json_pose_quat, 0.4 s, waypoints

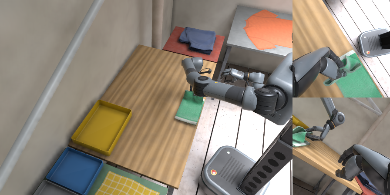R 418 -212 78, 62 18 -77, 73 22 64, 23, tips 17 27 124, 25 67 124, 6 67 125, -14 67 121. L 496 41 68, -37 66 -65, -24 61 76, 1, tips 17 -33 125, 24 -51 125, 6 -50 124, -13 -48 121. Base. Camera 30 1043 1234, 45 -49 -75, -74 -67 0
{"right": {"position": [0.418, -0.212, 0.078], "rotation": [0.208, 0.560, 0.754, 0.271], "gripper": 0.023, "thumb": [0.017, 0.027, 0.124], "index": [0.025, 0.067, 0.124], "middle": [0.006, 0.067, 0.125], "ring": [-0.014, 0.067, 0.121]}, "left": {"position": [0.496, 0.041, 0.068], "rotation": [0.122, 0.191, -0.888, -0.400], "gripper": 0.001, "thumb": [0.017, -0.033, 0.125], "index": [0.024, -0.051, 0.125], "middle": [0.006, -0.050, 0.124], "ring": [-0.013, -0.048, 0.121]}, "base": [0.000, 0.000, 0.000]}

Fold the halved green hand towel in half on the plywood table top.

{"right": {"position": [0.418, -0.212, 0.079], "rotation": [0.208, 0.560, 0.754, 0.272], "ring": [-0.015, 0.067, 0.121]}, "left": {"position": [0.498, 0.041, 0.068], "rotation": [0.130, 0.188, -0.887, -0.401], "gripper": 0.000, "thumb": [0.021, -0.067, 0.110], "index": [0.022, -0.033, 0.117], "middle": [0.006, -0.042, 0.120], "ring": [-0.012, -0.047, 0.121]}, "base": [0.000, 0.000, 0.001]}
